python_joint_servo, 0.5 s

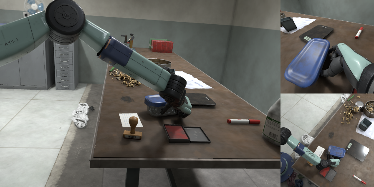R joints -75 69 -27 56 91 48 -40, 240 755 24, -60 25 -76, 42 91 -3, 47, tips 15 4 124, 15 90 125, 6 44 74, -10 40 66, -22 39 60. Camera 707 -51 393, -59 74 -31, 77 64 7
arm.servo_j([-1.311, 1.196, -0.473, 0.979, 1.592, 0.835, -0.699])
arm.gripper.move(0.047)
arm.move_thumb(0.015, 0.004, 0.124)
arm.move_index(0.015, 0.090, 0.125)
arm.move_middle(0.006, 0.044, 0.074)
arm.move_ring(-0.010, 0.040, 0.066)
arm.move_little(-0.022, 0.039, 0.060)

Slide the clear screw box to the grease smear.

arm.servo_j([-1.268, 1.325, -0.447, 0.691, 1.475, 1.068, -0.667])
arm.move_thumb(0.015, 0.005, 0.124)
arm.move_index(0.016, 0.088, 0.125)
arm.move_middle(0.006, 0.044, 0.075)
arm.move_little(-0.021, 0.039, 0.059)
